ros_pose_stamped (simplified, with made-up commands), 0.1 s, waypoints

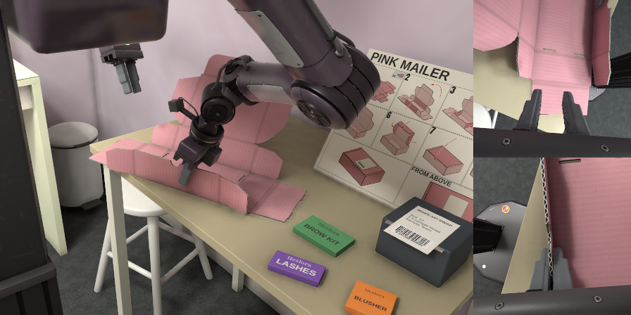R 281 93 37, -15 33 -93, 91 42 0, 3. L 304 380 155, 1 -48 -88, -88 -41 22, 26. Base. Camera -184 -638 551, 57 68 -47, 78 -62 5
right_pose: {position: {x: 0.2806, y: 0.0933, z: 0.0374}, orientation: {x: -0.529, y: -0.828, z: -0.101, w: 0.158}}
right_gripper: {position: 0.0028}
left_pose: {position: {x: 0.3038, y: 0.3803, z: 0.1547}, orientation: {x: 0.830, y: -0.498, z: 0.131, w: 0.213}}
left_gripper: {position: 0.0255}
base: {forward: 0.0000, left: 0.0000, turn_left: 0.000}

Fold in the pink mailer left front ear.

right_pose: {position: {x: 0.2806, y: 0.0930, z: 0.0374}, orientation: {x: -0.528, y: -0.828, z: -0.100, w: 0.161}}
right_gripper: {position: 0.0005}
left_pose: {position: {x: 0.2431, y: 0.3505, z: 0.1166}, orientation: {x: 0.831, y: -0.504, z: 0.142, w: 0.190}}
left_gripper: {position: 0.0485}
base: {forward: -0.0002, left: 0.0000, turn_left: 0.000}
